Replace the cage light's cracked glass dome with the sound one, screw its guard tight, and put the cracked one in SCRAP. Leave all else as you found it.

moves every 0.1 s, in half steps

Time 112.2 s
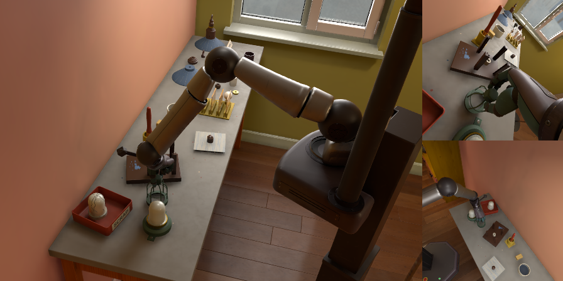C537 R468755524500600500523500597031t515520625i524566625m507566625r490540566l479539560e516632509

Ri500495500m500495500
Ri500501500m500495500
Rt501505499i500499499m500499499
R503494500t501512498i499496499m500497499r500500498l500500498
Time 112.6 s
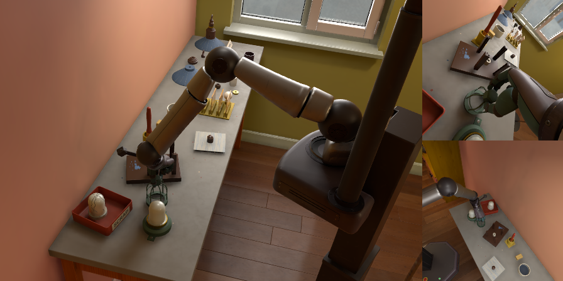C537 R468755524500600500523500597028t515520624i524564625m507563625r490540566l479539560e516632509

R504478499500494500500t501514498i499494499m499497498r500500497l501500497
R503454498500482500500i499494499m499495498
R503422493500446500500t501514497i499493498m499493497r500500497l501501497
R503400488500412500500t501515496i499491497m500492496r500500497
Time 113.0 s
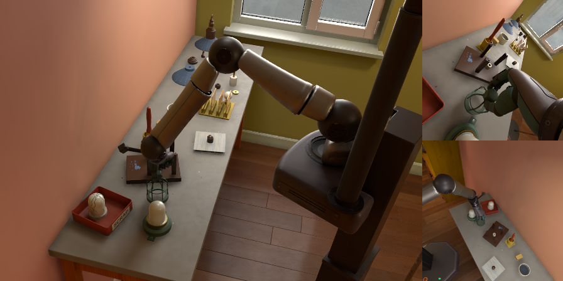C537 R468746523500600500503500600026t515523624i524563626m506564625r490540562l479540556e518625510

R506388481500384500500t501518496i499490497m500491496l500500498
R507392473498374501500t501520495m500490496r500500497l500500498
R508408463498368501500t501522494i498489496m500489496l500500498
R509430451500368500500r500501497l500501498
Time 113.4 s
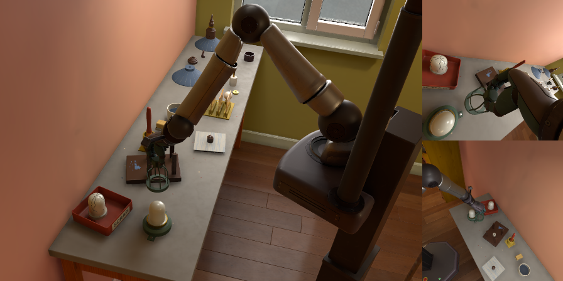C537 R468728518500600500433500574025t515523624i524562625m507563625r490540559l479540554e531603511

R511454440500368500500l500501498
R513472432500368500500t502522494i498490497r500501498l500501498
R513486426497368500500
R512492425498368501500
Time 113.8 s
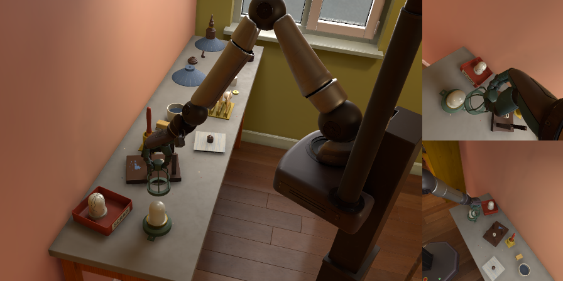C537 R470724505501600500400501502024t514523624i524562625m507563625r490541557l478541552e542597520

R509496427498370501500m499489495r499501499l500501499
R507496434498374501500e513556572
R503500453498386501500e499558553
R502502472497404502500t503522494r500502499e488556538
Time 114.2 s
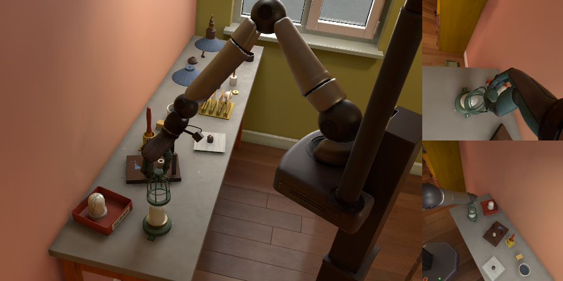C537 R471724495501600501426501433024t514523624i524562625m507563625r490542556l478542551e546605533

R501504487497428502500e487548527
R499502496498450501500
hold
R500498500499490498500
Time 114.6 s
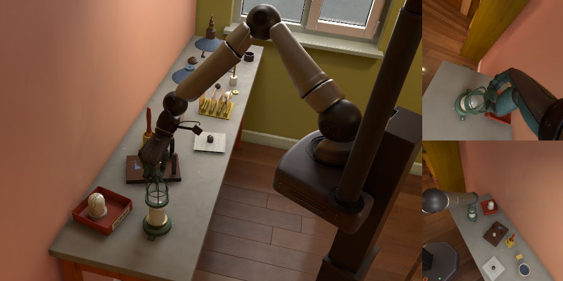C537 R471724494500600501448500415024t515523624i524562625m507563625r490543556l478542551e544611536

hold
R501498502498500501500
R503498500
hold
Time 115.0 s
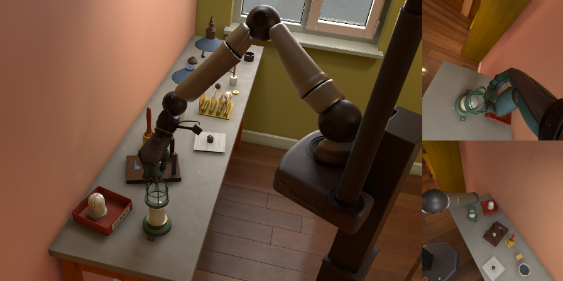C537 R471725494500600500448500414024t515523624i524562625m507563625r490543556l478542551e544612536

R503498500500498500500
R503504498500494500500
R503512498500486500500
R506524495500476500500
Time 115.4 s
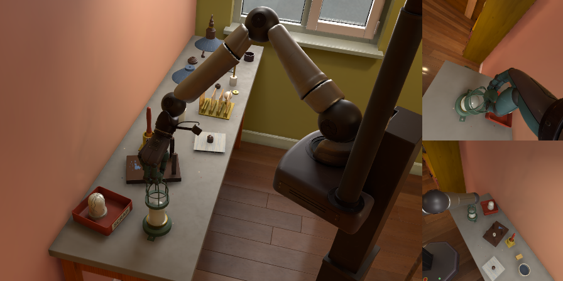C537 R471726493500600500453500412024t515523624i524562625m507563625r490543556l478542551e543613537

R506534495500466500500
R508542497500458500500
R506548498500456500500
R504550499500454500500
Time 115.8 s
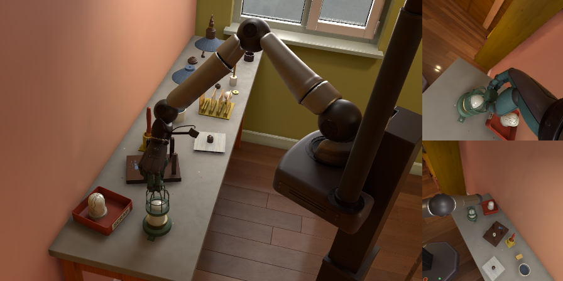C537 R472734493500600500476500403024t515523624i524562625m507563625r490543556l478542551e538622538

R504550499500456500500
R503544500500460500500
R504540499500464500500
R503532500501470502500
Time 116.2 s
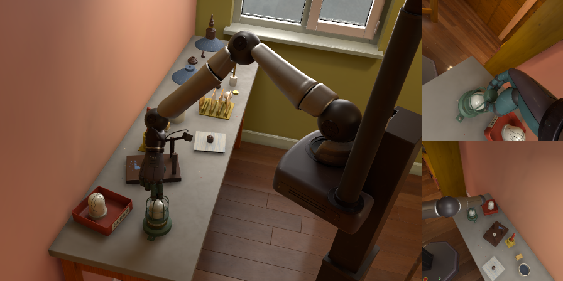C537 R472743493500600500500500400024t515523624i524562625m507563625r490543556l478542551e533632537

R504526499501474502500
R503518500501480502500
R503512500500484500500
hold
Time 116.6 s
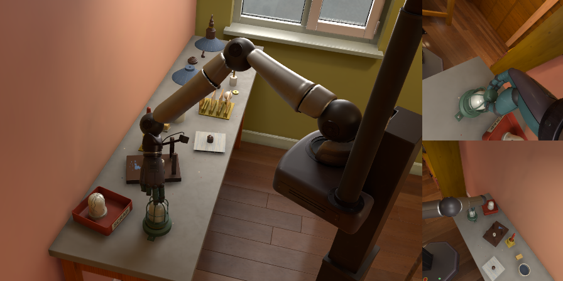C537 R471746493500600500513500401024t515523624i524561625m506563625r490543556l478542551e530636535

hold
hold
R504498499500520500500
R504498499500544500500t502523494i498489496
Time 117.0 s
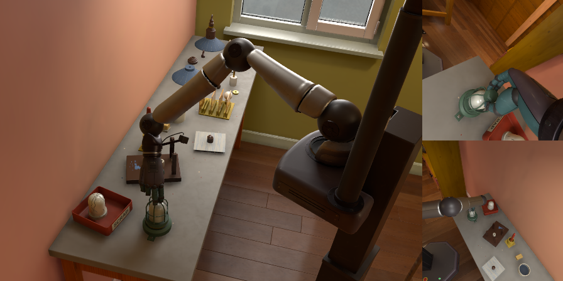C537 R471746493500600500508500400024t514523624i524561625m506563625r490543556l478542551e530637535

R504498499500580500500
R504500499500608500500
R504498499500626500500t504524493
R506498501500632500500
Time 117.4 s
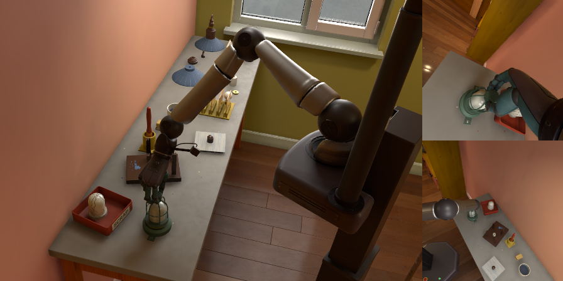C537 R471746493500600500447500415024t512523624i524561625m506563625r490543556l478542551e536630540

R506500501500634500500
R507500503500636500500e497474485
R507498503500636500500t507523494m499488495
R508498501500634500500
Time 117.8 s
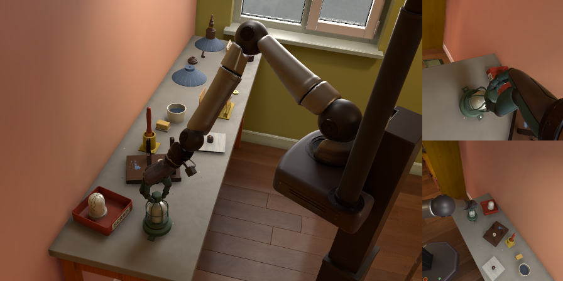C537 R470746493500600499402500481024t513524624i524561625m506564625r490543556l478542551e537624538

R508500501502634499500
R510500500502634499500
R510500500502634499500
R512500499502634499500e441542439
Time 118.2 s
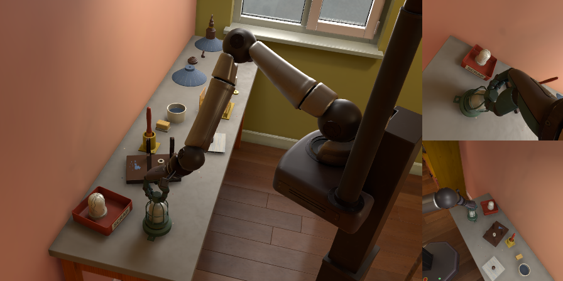C537 R470746494499600499419500558024t515524624i524562625m506564625r490543556l478542551e528627529

R510500497502634499500
R510500497500634497500
R509500496500634497500t503521494i497487495
R508500494499634498500
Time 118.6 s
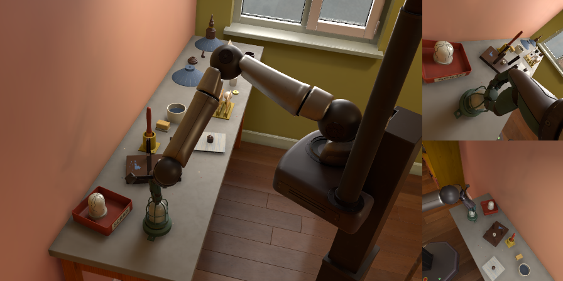C537 R471746494499600500486500599024t516524624i524563625m506564625r490543556l478542551e520635520

R508500494499634498500e471570467
R506500495499634498500e479574478
R506500495499634498500t501521494i498486495e486568483
R505500494499634498500
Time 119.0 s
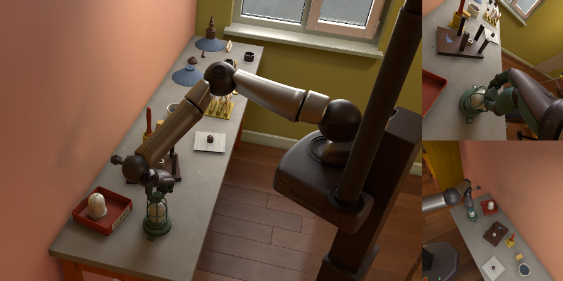C537 R471747494499600500562500578024t516524624i524563625m506564625r490543556l478542551e516647515

R504500495499634498500
R504500495499634498500
R502500496498634501500
R502500496498634501500
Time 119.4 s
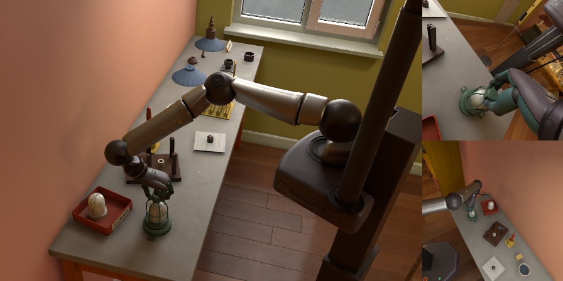C537 R471747494500600501600500509024t516524624i524563625m506564625r490543556l478542551e516656517

R500500497498634501500
R500500497498634501500
R499500498498634501500t500521494
R499498498498636501500
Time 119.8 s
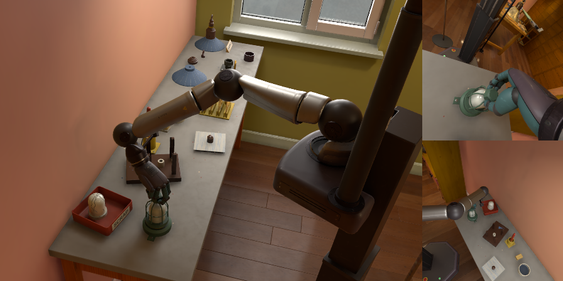C537 R471747494500600501581501442024t516524624i524563625m506564625r490543556l478542551e524659529

R500498500498636501500
R500498500498636501500
R498498501498634501500
R498498501498634501500
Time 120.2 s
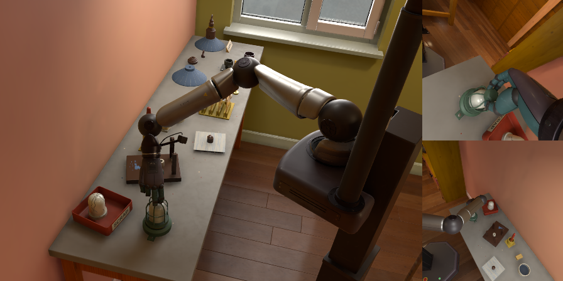C537 R471747493501600501504501400024t516524624i524562625m506564625r490543556l478542551e538657546

R500498503498636501500
R501498502498632501500
R502500503498618504500
R504500502498596504500t500516496i498490497m500491497
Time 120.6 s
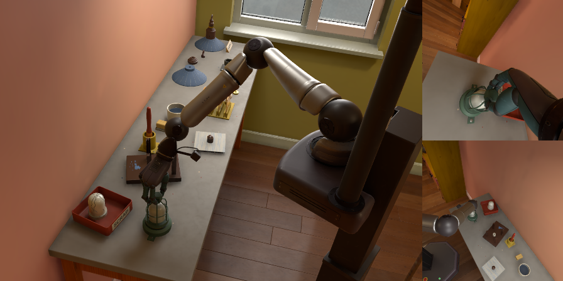C537 R471747493500600500434501425024t515524624i524562625m506564625r490543556l478542551e546642551

R504500502498568501500t500506499i499497499m500497499
R504500505500544500500t501499500i500502500m500501500
R504500505500522500500t502497500i500504500m500503500
R505500504500504500500t502495500i500505500m500505500
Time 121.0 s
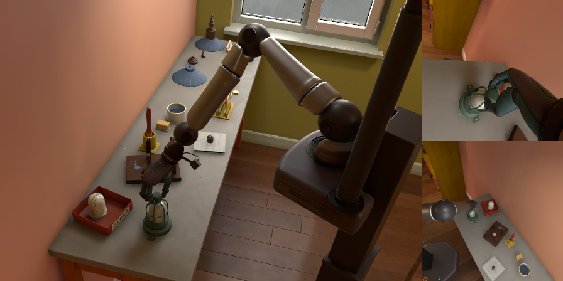C537 R471747493500600500418500443028t515522624i524565625m506566625r490543556l478542551e540628542

R506500501500470500500t501493500i500511500m500510500r500498504l501498503
R503500500500436500500t500498500i499511500l501497504e551610571
R500496503501402502500i499507500m500505500r500498507l500498504
R500494503498380501500i499501500r500500504l501498503
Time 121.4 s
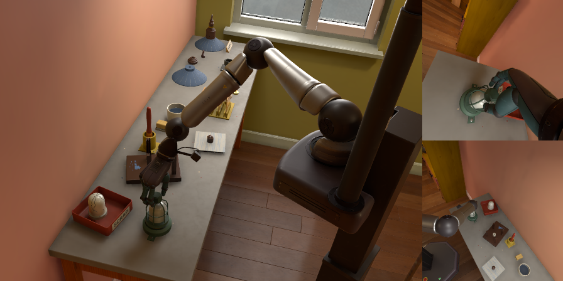C537 R471747493500600501447501415042t516518624i524576625m506575625r490541561l478540555e546642551

R502496503498368501500m500499500r500500502l501498503
R506498501498366501500r500500502l501499503
R504498499500364500500r500500502
R503498498499364498500
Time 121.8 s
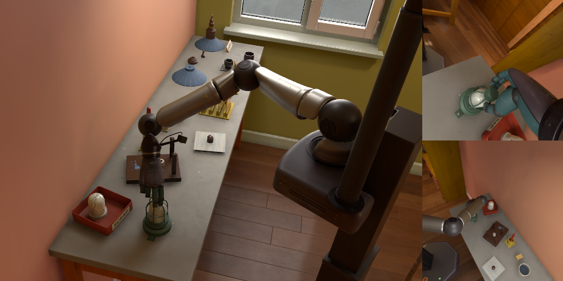C537 R471747494499600500526500403041t516519624i523575625m506574625r490541564l479538558e540660547

R502498496500362497500r500500502l500500501
R504498495502364499500
R503496498502364499500l500501501
R503496498502364499500r500499501
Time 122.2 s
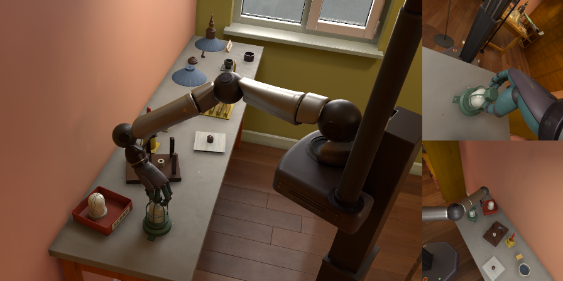C537 R471748494500600499589500454041t516519624i523575625m506574625r490541565l479539559e524662530

R502496499503362500500
R502496499503362500500
R502496499503362500500
R502496499503364500500
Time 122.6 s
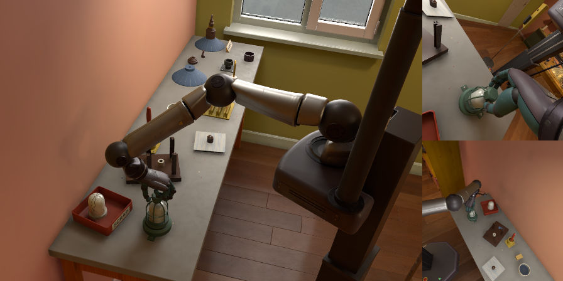C537 R471747494500600499594501535041t516519624i523575625m506574625r490540566l479539559e517658518

R502496499503364500500
R503496500503364500500
R503496500501364502500
R503496500500364500500
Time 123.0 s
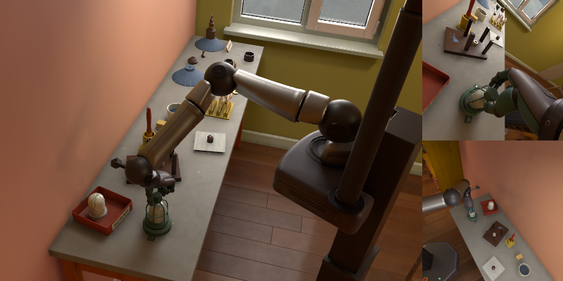C537 R471747494499600500537500593041t516519624i523575625m506574625r490540566l479539559e516647516

R503498500500364500500
R503498498500366500500
R503498498500366500500
R504496499501366502500e542444548
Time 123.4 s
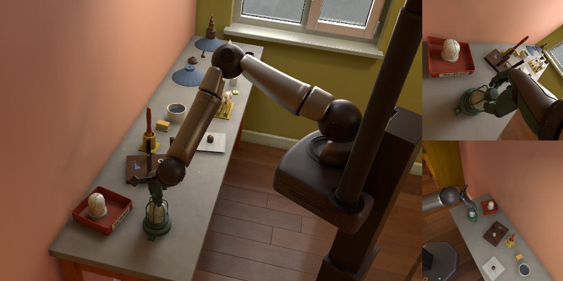C537 R471747494500600500456500590041t516519624i523575625m506574625r490540566l479539559e521636522

R504498499501366502500
R504498499500366500500e556456561
R504498499500364500500
R503498500498364501500
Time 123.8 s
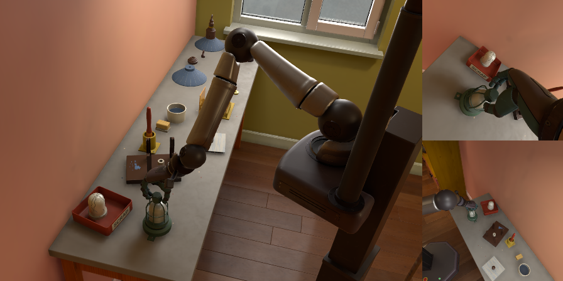C537 R471747493501600501404500528041t516519624i523575625m506574625r490540566l479539559e530627531

R503498500498366501500
R504498502498366501500
R502498503498366501500
R502498506498366501500e515528528
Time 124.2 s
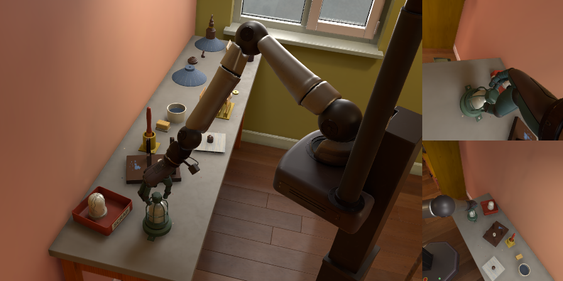C537 R471747493500600501415500447041t516519624i523575625m506574625r490540566l479539559e537624538

R502498506498366501500
R501496504497366500500
R500496503497376500500
R498496504499390498500t499505500i500496500m500495500
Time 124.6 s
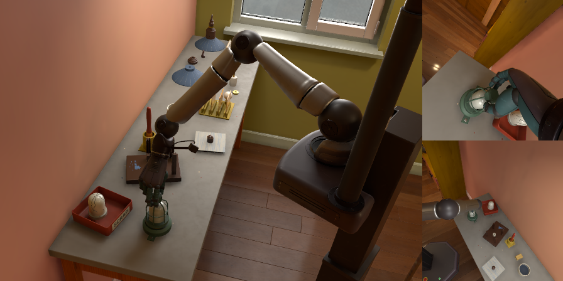C537 R471747493500600500478500402040t516519624i523574625m506574625r490540566l479539559e535632539

R498498504500416500500
R498498501500440500500m500495500
R501498502500468500500t500504500i500496500m500495500
R503498500500486500500t500499500m500495500
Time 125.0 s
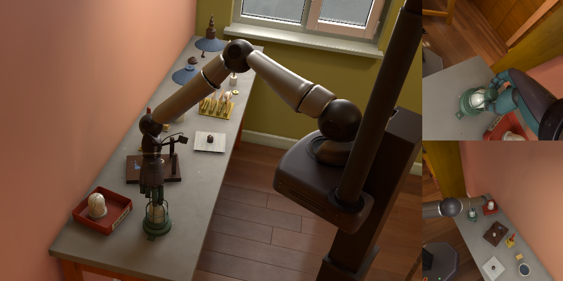C537 R471747494500600500513500401030t515524624i523569625m506568625r490540566l479539559e529638535

Ri500497500m500495500
R502498499i500496501m501500500
hold
R501498502i500496500
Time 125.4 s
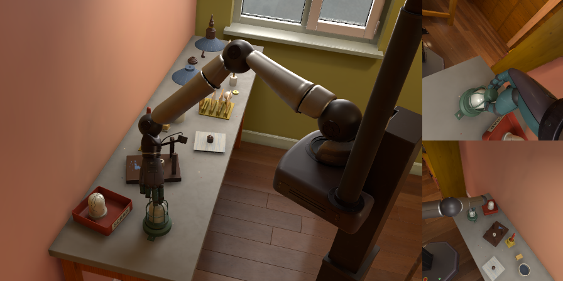C537 R471747493500600500514500401029t515522624i524566626m507567626r490540566l479539559e529638535

Rt500504499m500497499
Rt501510498i500495498m499494498r500500498l500500498
R500500503t501512498i499494498m499493498r500500497l501500497
Rt501513498i499493498m499493498
R501498502t500514497i499491498m500492497r500500497l501501497
Rt500516496i499490497m500491497r500500497
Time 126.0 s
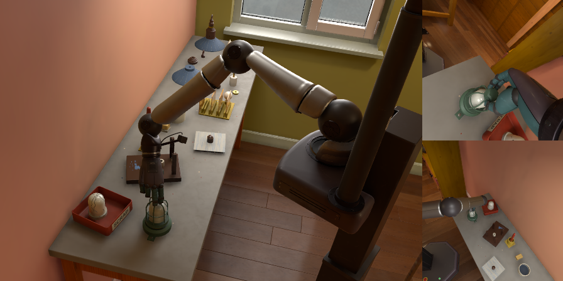C537 R471747494500600500514500401025t516525624i524565626m506566625r490540563l479539556e529638535

Rt501518495i498489497m500489496l500500498
Rt501521494i498488496r500500497l500500498
R501498502500510500500t501522493m499488495l500500498
R501498502500530500500r500501497l500501498
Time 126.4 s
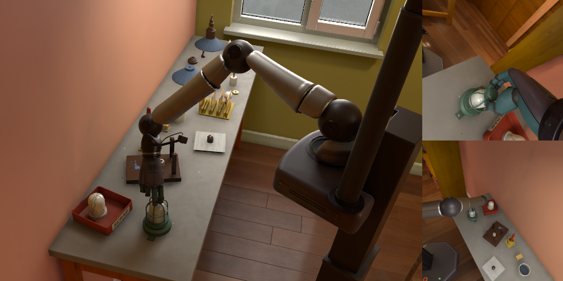C537 R471747494500600500510500401024t516526624i524565625m506566625r490540559l479540553e529638535

R501498502500562500500i498488496l500501498
R500498500501594502500
R500498500501618502500r500501498l500501499
R501498502498630501500
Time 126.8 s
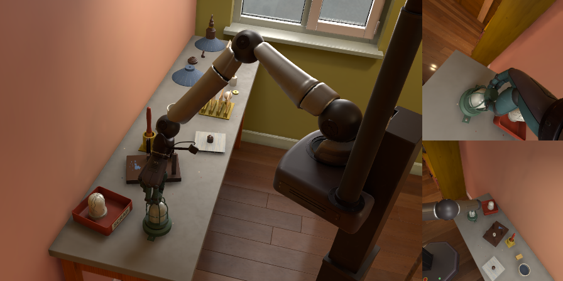C537 R471747493500600500455501411024t516525624i524564625m506565625r490541557l478541551e535632539

R501498502498632501500t500518495i498490497m500490497l500501499
R501498502500632500500t500521494i498489497m500490496r499501499
R501498502501632502500t501522493m500489495r499502499e488476477
R502498503503632500500m500489495e473494470
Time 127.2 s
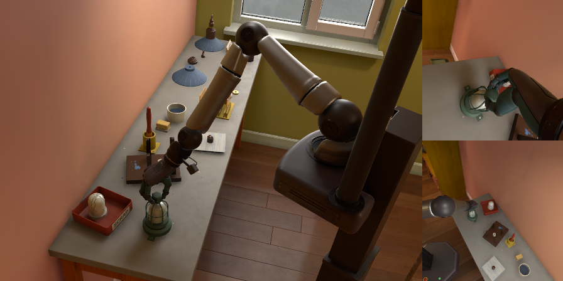C537 R471747493500600499404500471024t514525624i524563625m506565625r490543556l478542551e537625538

R502498503503634500500
R504500505502632499500
R505500504503632500500e442528443
R505498504503632500500
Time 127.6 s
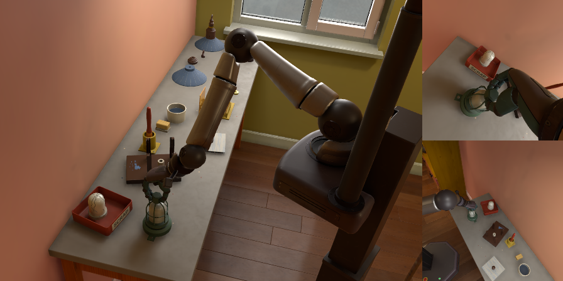C537 R470747493500600499413500550024t514525624i524563625m507565625r490543556l478542551e530627531

R504498502502632499500t503515496i498493497m499492497
R504498502502632499500e449552443
R506500501502632499500t503517496i498492497
R506498501500632497500i498492498m500492497
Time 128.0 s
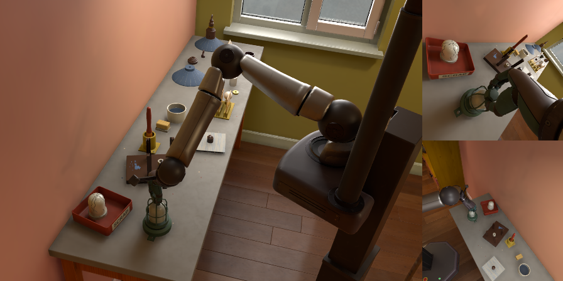C537 R470747494499600499477500597025t515525624i524564625m506565625r490543556l478542551e521636521

R506498501500632497500t503519495i498491498m500491497
R504498499500632497500t503522494i498490497m500490496e476568470
R506498498502632499500t503523493i498489496m500489496
R506500498500630500500t503520494i498490496m500490496
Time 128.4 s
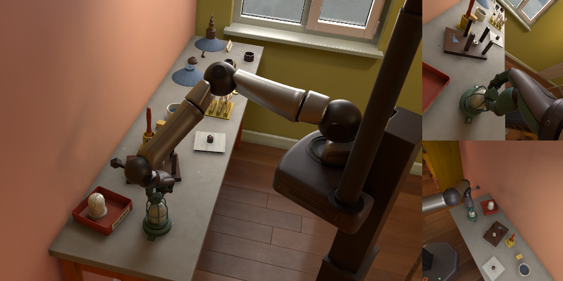C537 R471747494500600500555500583024t515525624i524564625m506565625r490543556l478542551e516647516

R504500499500630500500t503522493i498488496m500489495
R503500498499630498500
R503498498499632498500
R503498498498632501500t502519495i498489497m499490497
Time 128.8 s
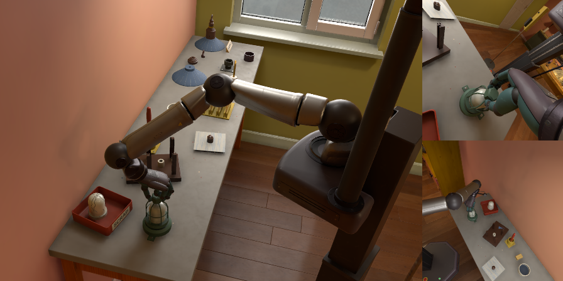C537 R471748494500600500598500518024t515526624i524565625m507566625r490543556l478542551e516657516

R502498499498632501500t501516496i498490497
R502500499498632501500t501515496m499491497
R502500499500632500500t501514496i498491497
R502500499500632500500t501517496i498490497
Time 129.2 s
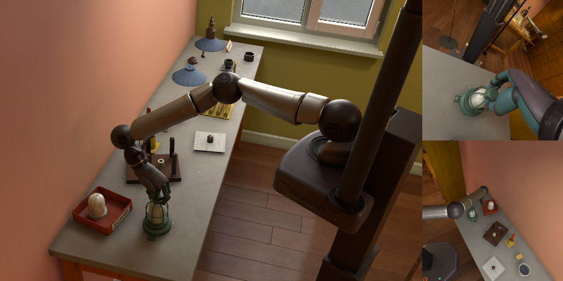C537 R471748494500600500581500441025t516525624i524565625m506566625r490543556l478542551e522661527

R500500500500632500500t501519495i498488497m500489496
R500498500498632501500t501522494i498487496m500488496
R500498500500632503500
R501500502500632503500
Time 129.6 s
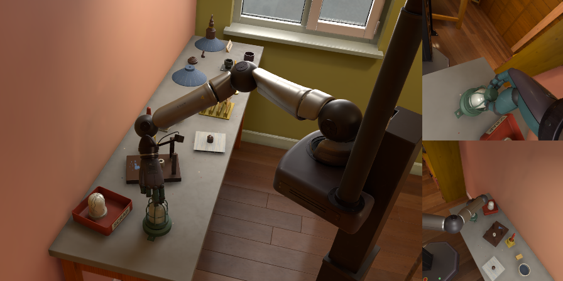C537 R471748494501600500513500401024t516525624i524565625m507565625r490543556l478542551e537660544

R501500502500632503500
R501500502500634503500
R501500502501624502500
R503500500501606502500
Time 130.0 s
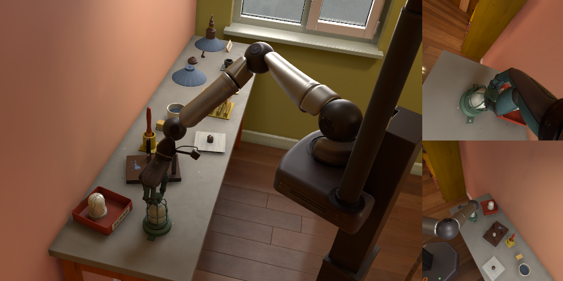C537 R471748493501600500439501421024t516525624i524564625m507565625r490543556l478542551e547647552

R503500500500578503500t500511497i499494498m500494498
R502498503500552503500t501500500i500501500m500499500
R502498503501530502500t500498500i500503500m500502500
Rt500496500i500504500m500504500
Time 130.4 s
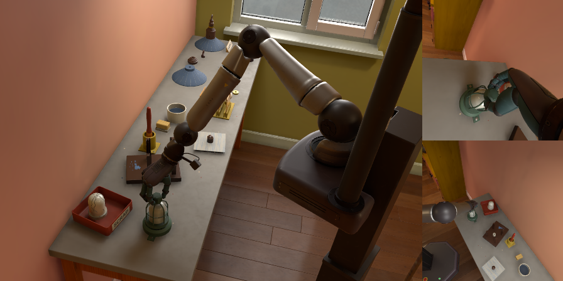C537 R471748493500600500417500444029t516523624i524567625m507567626r490543556l478542551e540629543

R503500500500488500500t499493500i500509500m500509500r500499502l500499501
R504500499500452500500i499509500m500508500r501496503l501497503
R504500502500416500500t499498500m500505500r500499505l500499504e564646582
R502496506500390500500i500501500r500499504l501498504
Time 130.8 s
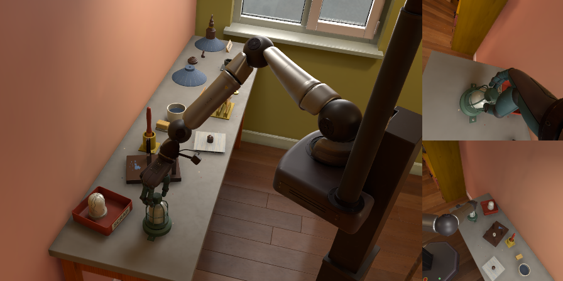C537 R471748494501600501439501420042t515518624i523576625m507575625r490541560l478540554e546641551

R501494502498374501500t500502500r500500507l501499506
R502496499498366501500r500499505
R503498498497364500500t500501500r500500504
R503498498499364498500
